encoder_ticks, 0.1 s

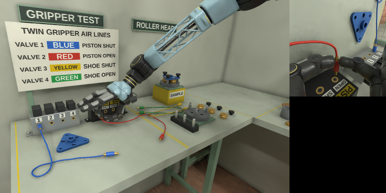R joints 54 84 44 76 -3 33 -101, 833 -203 43, 37 57 -73, 37 63 68, 5, tips 0 -17 159, 30 102 174, 0 12 161, -30 94 177. Torso joints 742. Camera 418 326 369, 37 -87 -33, -91 -41 5
2665,3003,2546,2914,2020,2419,900,5,0,-17,159,30,102,174,0,12,161,-30,94,177,742

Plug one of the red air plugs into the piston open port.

2626,2970,2503,2910,2013,2418,945,0,0,-9,154,30,107,171,0,0,155,-30,95,176,742
